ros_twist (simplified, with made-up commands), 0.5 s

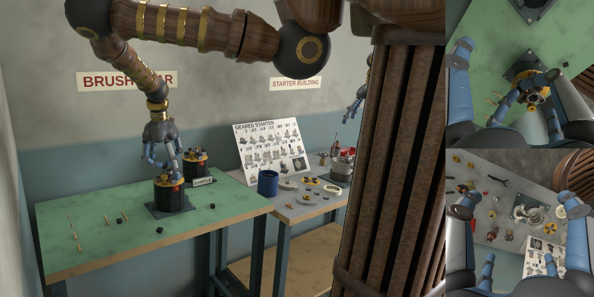R 389 -636 1060, 0 0 -100, 44 90 0, 195, tips 0 -110 179, 109 0 179, 0 109 179, -109 0 179. L 603 330 950, 0 -6 -100, -6 -100 6, 10, tips 0 15 163, 121 0 174, 0 -15 163, -121 0 174. Base. Camera -393 791 1373, 77 -56 -31, -58 -81 3

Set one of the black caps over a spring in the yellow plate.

right_twist: {linear: {x: 0.000, y: 0.000, z: 0.000}, angular: {x: 0.00, y: 0.00, z: 0.00}}
right_gripper: {position: 0.195}
right_thumb: {thumb_x: 0.000, thumb_y: 0.000, thumb_z: 0.000}
right_index: {index_x: 0.000, index_y: 0.000, index_z: 0.000}
right_middle: {middle_x: 0.000, middle_y: 0.000, middle_z: 0.000}
right_ring: {ring_x: 0.000, ring_y: 0.000, ring_z: 0.000}
left_twist: {linear: {x: -0.002, y: 0.002, z: -0.010}, angular: {x: -0.02, y: 0.00, z: 0.03}}
left_gripper: {position: 0.000}
left_thumb: {thumb_x: 0.000, thumb_y: 0.000, thumb_z: 0.000}
left_index: {index_x: 0.000, index_y: 0.000, index_z: 0.000}
left_middle: {middle_x: 0.000, middle_y: 0.000, middle_z: 0.000}
left_ring: {ring_x: 0.000, ring_y: 0.000, ring_z: 0.000}
cmd_vel: {linear: {x: 0.000, y: 0.000}, angular: {z: 0.000}}
